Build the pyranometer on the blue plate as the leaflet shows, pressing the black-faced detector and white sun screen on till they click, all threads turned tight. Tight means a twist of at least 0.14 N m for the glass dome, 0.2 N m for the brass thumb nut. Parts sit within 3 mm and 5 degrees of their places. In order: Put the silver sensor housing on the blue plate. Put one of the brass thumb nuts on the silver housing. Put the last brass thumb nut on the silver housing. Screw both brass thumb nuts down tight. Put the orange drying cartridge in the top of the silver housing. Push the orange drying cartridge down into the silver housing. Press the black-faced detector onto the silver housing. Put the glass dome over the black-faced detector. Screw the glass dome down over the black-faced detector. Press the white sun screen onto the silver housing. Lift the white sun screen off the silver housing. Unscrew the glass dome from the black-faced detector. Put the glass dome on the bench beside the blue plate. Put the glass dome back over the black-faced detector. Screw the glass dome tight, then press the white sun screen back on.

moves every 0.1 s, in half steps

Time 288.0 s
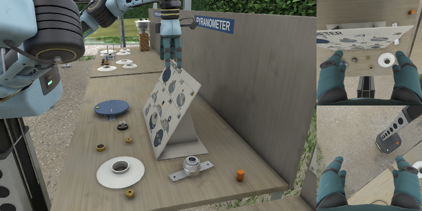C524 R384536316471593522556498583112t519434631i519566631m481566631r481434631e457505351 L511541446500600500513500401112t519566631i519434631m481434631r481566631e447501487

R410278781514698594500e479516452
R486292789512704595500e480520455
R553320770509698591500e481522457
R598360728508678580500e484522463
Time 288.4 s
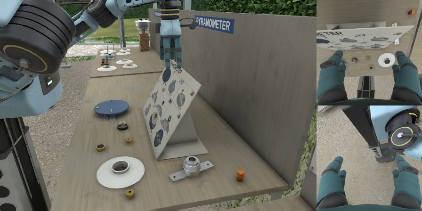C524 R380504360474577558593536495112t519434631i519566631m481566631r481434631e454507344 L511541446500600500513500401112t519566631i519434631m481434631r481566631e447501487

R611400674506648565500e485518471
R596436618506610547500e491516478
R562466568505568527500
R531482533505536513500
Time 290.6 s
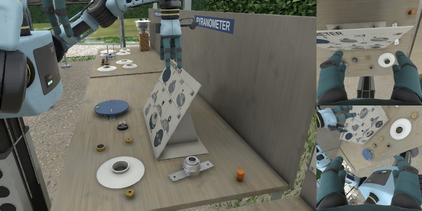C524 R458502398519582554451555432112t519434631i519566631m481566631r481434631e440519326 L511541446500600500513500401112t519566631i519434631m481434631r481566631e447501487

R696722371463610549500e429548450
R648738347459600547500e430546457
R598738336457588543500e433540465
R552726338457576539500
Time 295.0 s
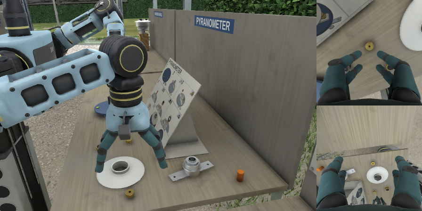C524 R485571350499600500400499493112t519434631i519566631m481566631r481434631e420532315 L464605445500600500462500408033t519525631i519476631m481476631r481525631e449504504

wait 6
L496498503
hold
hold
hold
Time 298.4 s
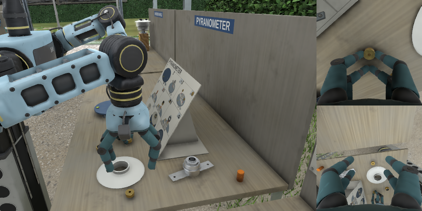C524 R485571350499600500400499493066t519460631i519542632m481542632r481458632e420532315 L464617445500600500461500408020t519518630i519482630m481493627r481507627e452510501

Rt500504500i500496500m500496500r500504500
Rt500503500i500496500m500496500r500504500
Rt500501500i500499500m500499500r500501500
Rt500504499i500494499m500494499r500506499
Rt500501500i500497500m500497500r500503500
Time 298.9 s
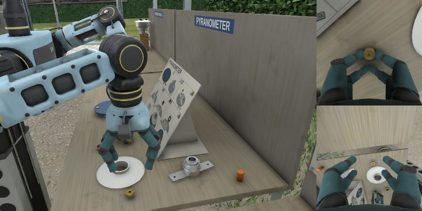C524 R485571350499600500400499493056t519465631i519537631m481537631r481463631e420532315 L464617445500600500461500408020t519517630i519482631m481493627r481507627e452510501

Rt500504499i500494499m500494499r500506499
Rt500499500i500499500m500499500r500501500
Ri500501500
L497498501
Rm500501500r500499500
hold
R497496501
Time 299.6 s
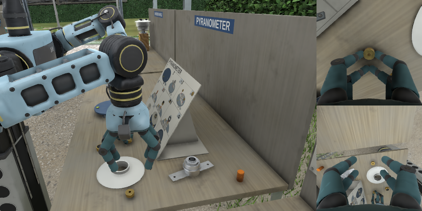C524 R485571350499600500400499493054t519465631i519535631m481535631r481465631e420532315 L464617445500600500461500408020t519517630i519482631m481493627r481507627e452510501

R498498504 L499494502
R506504514 L499480502
R518510527501498498500 L498460504500502500500
R534518548501494498500 L498436513500506500500e481462524
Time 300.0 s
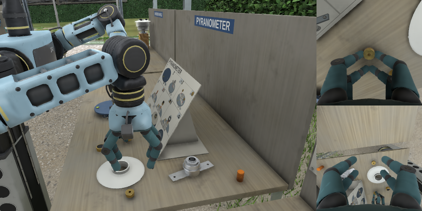C524 R487572352500600500400500493054t519465631i519535631m481535631r481465631e421532315 L464613445500600500461500408020t519517630i519482631m481493627r481507627e452509502

R549524564501490498500e568490524 L501418525500510500500e482468518
R563528582500484500500 L506412547500514500500e468452560
R573528593500480500500 L510418571500518500500e464460583
R580528601500478500500 L514434600500524500500
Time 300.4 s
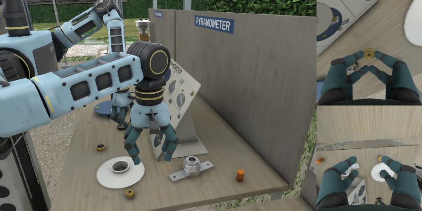C524 R497577364499600500401499485054t519465631i519535631m481535631r481465631e433531320 L465601452500600500454500411020t519517630i519482631m481493627r481507627e448501510

R582526606499476497500 L517450620500528500500
R583524607499474497500 L517462633502532501500
R583522607500472496500e597494585 L519468638502534501500e443518626
R582522606501474498500 L519472643502534501500e437542634
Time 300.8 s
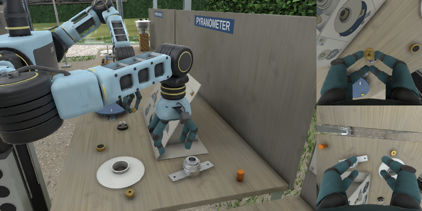C524 R510581380499600500404499471054t519465631i519535631m481535631r481465631e449530331 L469594472500600499440500420020t519517630i519482631m481493627r481507627e440500528

R581524604502474496500 L519472643502534501500e428556634
R573532596501478498500 L520470646502532501500e422568624
R562546583501480498500 L518466645502530501500
R545560562501484498500 L518464636502526501500
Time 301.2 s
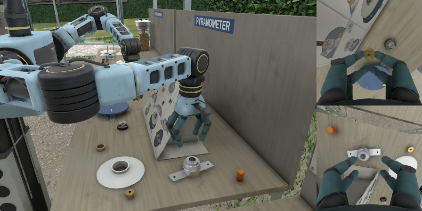C524 R522586394499600500408499460054t519465631i519535631m481535631r481465631e461530345 L473589494500600499427499431020t519517630i519482631m481493627r481507627e428509548

R531572542502488496500 L515462621502522501500e431544564
R516570521502492496500 L513466597503516499500e447536545
R507560508 L509472573503512499500
R501540503 L504482546
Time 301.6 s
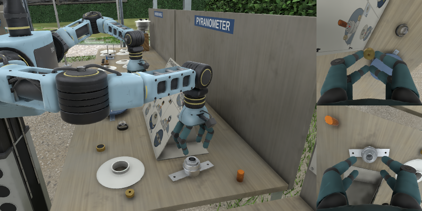C524 R525596398500600500410500456054t519465631i519535631m481535631r481465631e465535351 L475584508500600499421500438020t519517630i519482631m481493627r481507627e418515557

hold
L500496509
hold
hold
hold
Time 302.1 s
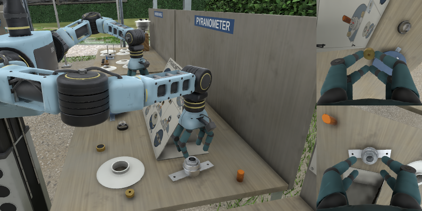C524 R525598399500600500410500456054t519465631i519535631m481535631r481465631e465536351 L475584510500600500421500439020t519517630i519482631m481493627r481507627e416515558

hold
hold
R497500496
L496500498
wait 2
R498498499 L498498499
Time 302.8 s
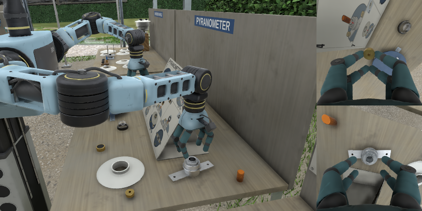C524 R525598398500600500410500456054t519465631i519535631m481535631r481465631e464536351 L475584510500600500421500439020t519517630i519482631m481493627r481507627e416515558

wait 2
R498514499
R497530496
R497550496
R497562496500502500500
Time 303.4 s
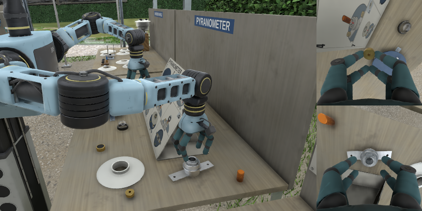C524 R525602398500600500410500456054t519465631i519535631m481535631r481465631e464537351 L475584510500600500421500439020t519517630i519482631m481493627r481507627e416515558

R499560497 Li500516494
R497552496
R498532499
hold
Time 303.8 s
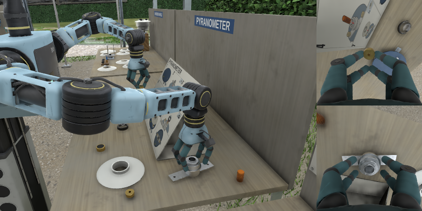C524 R525610397500600500410500457054t519465631i519535631m481535631r481465631e465541352 L475584510500600500421500439020t519517630i519482631m481493627r481507627e416515558

hold
hold
hold
Rt500505500i500495500m500495500r500505500
hold
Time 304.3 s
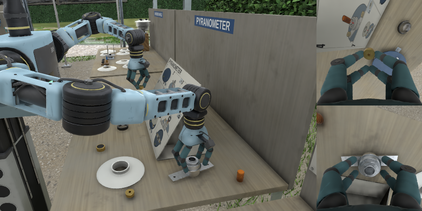C524 R525611398500600500410500457052t519466631i519534631m481534631r481466631e465541353 L475584510500600500421500439020t519517630i519482631m481493627r481507627e416515558

Rt500505500i500495500m500495500r500505500
Rt500505500i500495500m500495500r500505500
Rt500505500i500495500m500495500r500505500
Rt500505500i500495500m500495500r500505500
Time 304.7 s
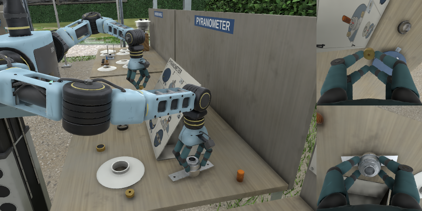C524 R525611398500600500410500457039t519473631i519528631m481528631r481472631e465541353 L475584510500600500421500439020t519517630i519482631m481493627r481507627e416515558

Rt500505500i500495500m500495500r500505500
Rt500505500i500495500m500499500r500505500
Rt500504499i500493498m500493498r500507498
Rt500514495i500478492m500477492r500522492
Rt500523490i500465483m500464483r500534483
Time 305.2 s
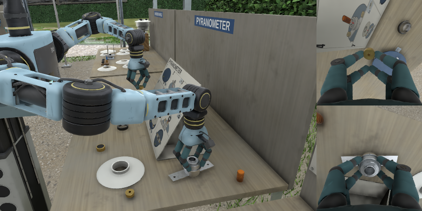C524 R525611398500600500410500457032t519477631i519524631m481525631r481477631e465541353 L475584510500600500421500439020t519517630i519482631m481493627r481507627e416515558

Rt500526489i500461480m500461480r500538481
Rr500538480
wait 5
R496494498
R496480498
R495460496
R486444484501496498500
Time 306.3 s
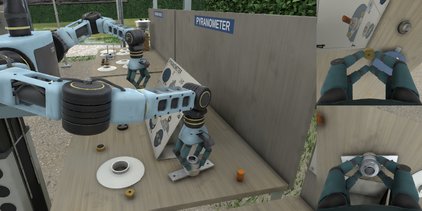C524 R525609398500600500410500457031t519477631i519524631m481525631r481477631e465540352 L475584510500600500421500439020t519517630i519482631m481493627r481507627e416515558

R472432471501492498500
R451420454500484500500
R434408443500478500500
R417404442499472502500
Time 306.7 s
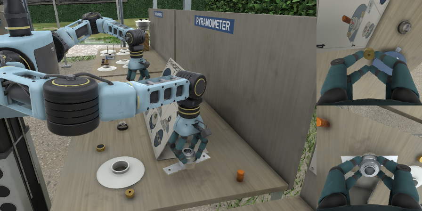C524 R520598392501600501413501451031t519477631i519524631m481525631r481477631e460536343 L475584510500600500421500439020t519517630i519482631m481493627r481507627e416515558

R404406451499468502500
R397422474499468502500
R397442501499468502500
R398464537499466502500e476482477
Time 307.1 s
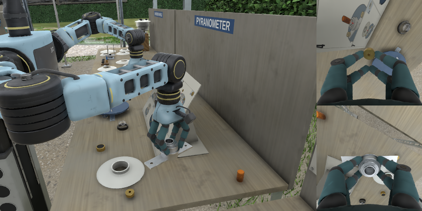C524 R505586387501600500422501437031t519477631i519524631m481525631r481477631e451532332 L475584510500600500421500439020t519517630i519482631m481493627r481507627e416515558

R401480570499462502500
R411490601499460502500
R423494621499458502500
R441496636500458500500
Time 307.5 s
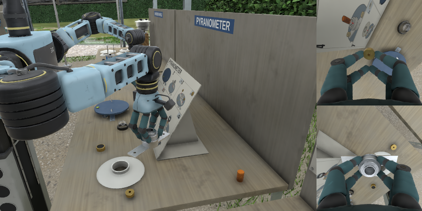C524 R492583399501600500436500423031t519477631i519524631m481525631r481477631e452530334 L475584510500600500421500439020t519517630i519482631m481493627r481507627e417515558

R454496644502458501500
R457492648502460501500
R455486647502462501500
R445478636502466501500 Lt500492498
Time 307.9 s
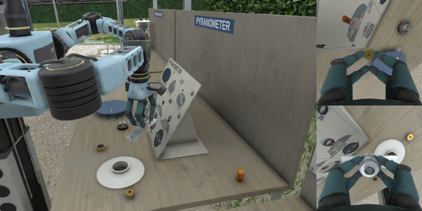C524 R485582422500600500454500411031t519477631i519524631m481525631r481477631e463529348 L475584510500600500421500439020t519517630i519482631m481493627r481507627e417515558

R440472620502472501500
R440470591502480501500e527480578
R449474564502486501500
R465482536
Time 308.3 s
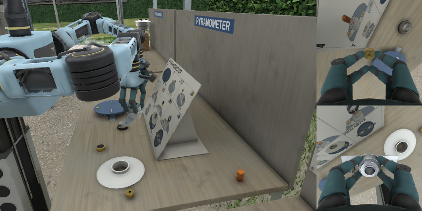C524 R477578438500600500466500406031t519477631i519524631m481525631r481477631e468526362 L475584511500600500421500439020t519518631i519483630m481493627r481507627e416515558

hold
R491494505
hold
hold
hold
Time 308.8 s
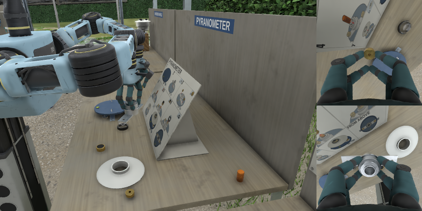C524 R475577440500600500468500405031t519477631i519524631m481525631r481477631e469526364 L475584510500600500421500439020t519518631i519483630m481493627r481507627e416515558

B499503501
B495511502
B488523504
B482536506
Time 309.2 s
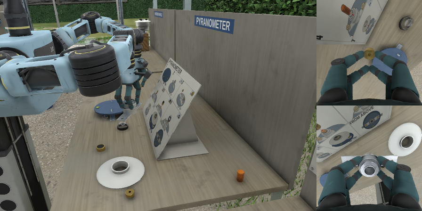C524 R472578445499600501468501405031t519477631i519524631m481525631r481477631e466526368 L472584515500600500421500438020t519518631i519483630m481493627r481507627e413515562

B477546509
B474554510
Lt500490497 B472558511
B471559511
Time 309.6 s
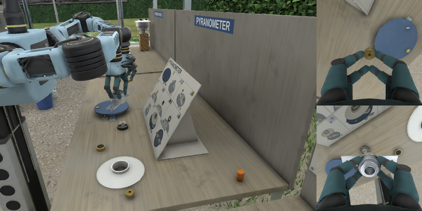C524 R457577470500600500471500404031t519477631i519524631m481525631r481477631e455526390 L454584540500600500423500436020t519518631i519483630m481493627r481507627e397515583

B472556511
B474551510
L498498495 B478543508
B483534506
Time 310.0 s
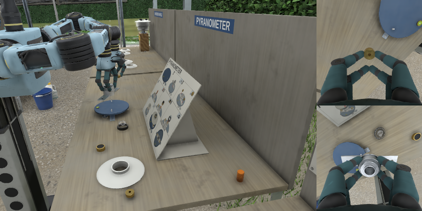C524 R443577491500600500474500403031t519477631i519524631m481525631r481477631e443526412 L439584561500600499425500434020t519518631i519483630m481493627r481507627e379515603

B490522504
hold
hold
hold
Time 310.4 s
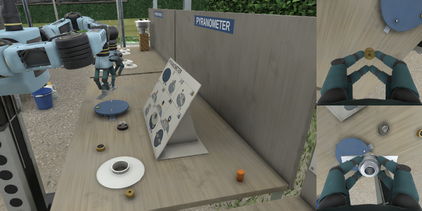C524 R441578494500600500474500403031t519477631i519524631m481525631r481477631e440526417 L437584564500600500425500434019t519518631i519483630m481493627r481507627e375515608

hold
hold
hold
hold
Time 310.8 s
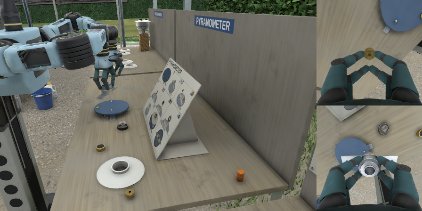C524 R441577495500600500474500403031t519477631i519524631m481525631r481477631e440526418 L436584565500600500425500434020t519518631i519483630m481493627r481507627e375515608

hold
hold
hold
hold
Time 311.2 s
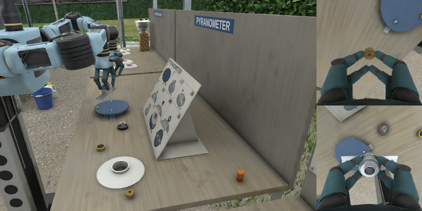C524 R441577494500600500474500403031t519477631i519524631m481525631r481477631e440526418 L437584564500600500425500434020t519518631i519483630m481493627r481507627e375515608

hold
R497500516500494500500
R494502535500484500500
R492500563500468500500
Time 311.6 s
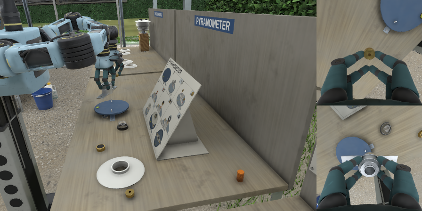C524 R441578497500600500478500402031t519477631i519524631m481525631r481477631e441526420 L437584564500600500425500434020t519518631i519483630m481493627r481507627e375515608

R490498584500454500500
R488496594500448500500
R488498592500446500500
R488510574503454499500
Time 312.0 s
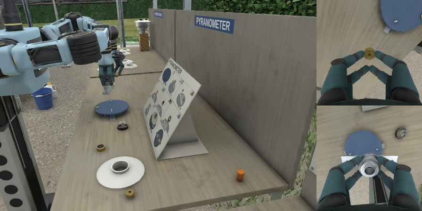C524 R439578511499600499505499400031t519477631i519524631m481525631r481477631e441526434 L437584565500600500425500434020t519518631i519483630m481493627r481507627e375515608

R492524554503464499500
R495536529503478499500
R497540512
R496530503
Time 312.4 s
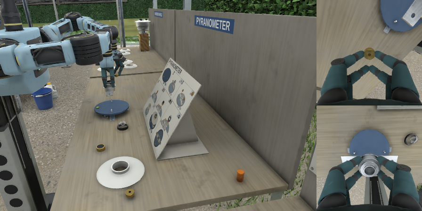C524 R439583517499600500517500402031t519477631i519524631m481525631r481477631e441528440 L437584565500600500425500434020t519518631i519483630m481493627r481507627e375515608

hold
R498506499
hold
hold
R497498496
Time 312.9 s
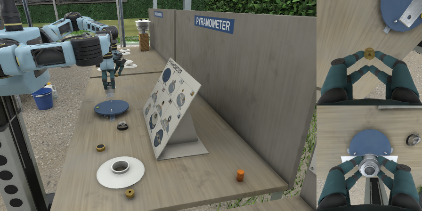C524 R439585517500600500518500402031t519477631i519524631m481525631r481477631e441529441 L437584565500600500425500434020t519518631i519483630m481493627r481507627e375515608

R497500496
R497514496
R497530496500498500500
R496552494
R496566494
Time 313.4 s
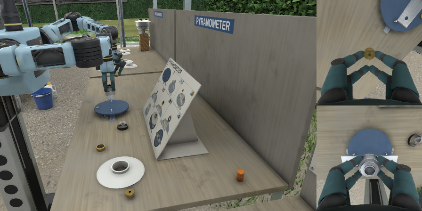C524 R439589517500600500518500402031t519477631i519524631m481525631r481477631e441531440 L437584565500600500425500434020t519518631i519483630m481493627r481507627e375515608

R498568495
R497560496501500498500
R497544496
R496530498
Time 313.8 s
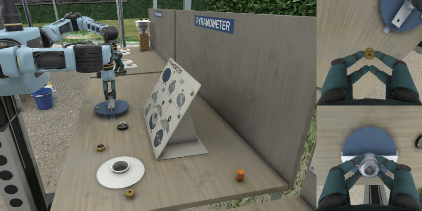C524 R439599517500600500519500402031t519477631i519524631m481525631r481477631e441536440 L437584565500600500425500434020t519518631i519483630m481493627r481507627e375515608

R497522496
R499520497
R499518497500500500500
R498514499
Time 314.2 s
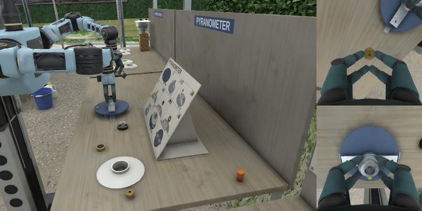C524 R439603517500600500519500402031t519477631i519524631m481525631r481477631e441538441 L437584565500600500425500434020t519518631i519483630m481493627r481507627e375515608

R498510499
hold
R497500496
hold
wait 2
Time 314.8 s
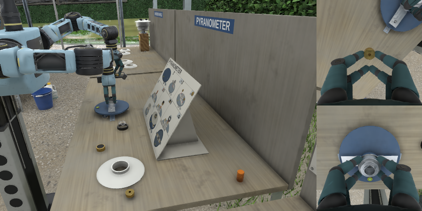C524 R439604517500600500519500402031t519477631i519525631m481525631r481477631e441538441 L437584565500600500425500434020t519518631i519483630m481493627r481507627e375515608

R499502497t500522490i500465483m500465483r500534483
Rt500510496i500481493m500481493r500518493
Rt499495500i500502499m500501499r500497499
Rt499489501i500510500m500509500r500490500
Rt499488501i500511501m500511501r500488501
Ri500510501m500510501r500490501
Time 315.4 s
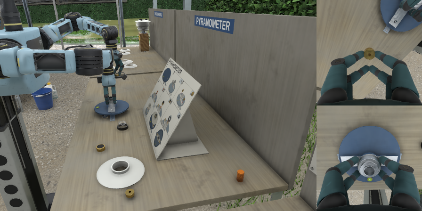C524 R439604517500600500519500402047t518468631i519531631m481531631r481469631e441538441 L437584565500600500425500434020t519518631i519483630m481493627r481507627e375515608

Rt500498500i500504500m500504500r500496500
Ri500501500
R497488496i500499500m500499500r500501500
R497470496
